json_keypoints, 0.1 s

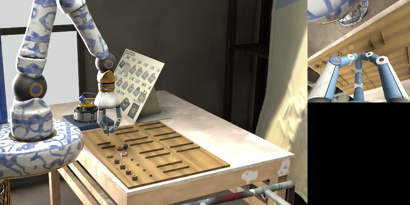R 326 74 107, 1 0 -100, 69 72 0, 8, tips 0 -11 146, 11 7 146, -10 6 146. Base. Camera 144 -1590 708, 20 94 -29, 98 -21 1
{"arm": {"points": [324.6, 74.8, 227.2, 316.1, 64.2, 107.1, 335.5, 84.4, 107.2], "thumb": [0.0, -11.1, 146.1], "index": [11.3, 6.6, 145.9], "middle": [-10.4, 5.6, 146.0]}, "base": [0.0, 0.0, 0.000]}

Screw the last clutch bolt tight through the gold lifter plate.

{"arm": {"points": [317.0, 127.9, 232.9, 311.7, 119.7, 112.9, 323.0, 136.2, 113.0], "thumb": [0.0, -5.3, 143.3], "index": [4.1, 2.2, 142.0], "middle": [-2.6, 1.1, 142.6]}, "base": [-0.1, 0.0, 0.000]}
